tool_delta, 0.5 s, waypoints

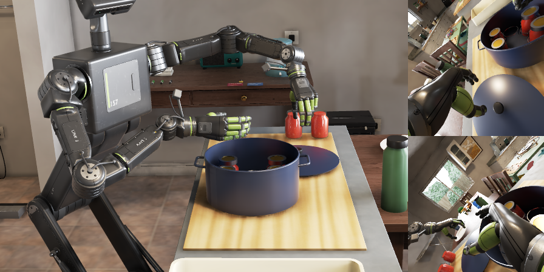R 66 593 1873, 69 8 72, 72 0 -69, 86, tips 15 -4 125, 21 98 126, 4 97 125, -13 98 122, -28 98 106. L 290 656 2021, 0 100 1, -24 -1 97, 63, tips 15 -8 124, 24 -86 125, 6 -86 125, -10 -40 66, -21 -39 60. Base. Camera 1634, -2 33 94, 100 5 0

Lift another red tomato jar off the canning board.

R500500500500500500499t500500500i500501500m500501500r500500500l500500500 L433693521502501463501t500500500i500500500m500500500r500500500l500500500 B500500500
